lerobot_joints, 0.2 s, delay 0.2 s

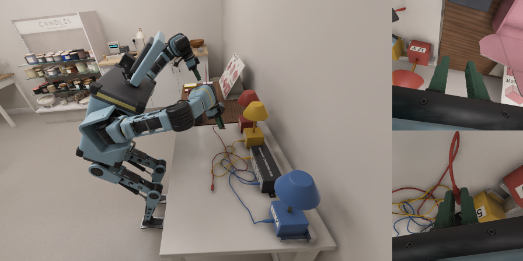R joints 137 14 -101 88 -97 90 -72, 587 -68 896, 30 -22 -93, 58 82 -1, 11. L joints 160 40 -89 109 -75 97 -111, 482 170 1102, 35 1 -93, 0 100 1, 26. Torso joints 315. Base. Camera 488 -927 1484, -4 82 -57, 100 -1 -9
{"right_j1.pos": 136.5, "right_j2.pos": 13.9, "right_j3.pos": -101.0, "right_j4.pos": 87.7, "right_j5.pos": -97.1, "right_j6.pos": 90.2, "right_j7.pos": -71.8, "right_grip.pos": 10, "left_j1.pos": 159.8, "left_j2.pos": 40.3, "left_j3.pos": -89.5, "left_j4.pos": 109.0, "left_j5.pos": -75.1, "left_j6.pos": 96.5, "left_j7.pos": -110.7, "left_grip.pos": 24, "t1.pos": 314.6, "forward.pos": 0.0, "left.pos": 0.0, "turn_left.pos": 0.0}

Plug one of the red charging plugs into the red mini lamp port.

{"right_j1.pos": 133.9, "right_j2.pos": 5.8, "right_j3.pos": -100.0, "right_j4.pos": 73.8, "right_j5.pos": -99.2, "right_j6.pos": 83.7, "right_j7.pos": -92.1, "right_grip.pos": 0, "left_j1.pos": 159.8, "left_j2.pos": 40.3, "left_j3.pos": -89.4, "left_j4.pos": 109.0, "left_j5.pos": -75.1, "left_j6.pos": 96.5, "left_j7.pos": -110.7, "left_grip.pos": 24, "t1.pos": 314.6, "forward.pos": 0.0, "left.pos": 0.0, "turn_left.pos": 0.0}
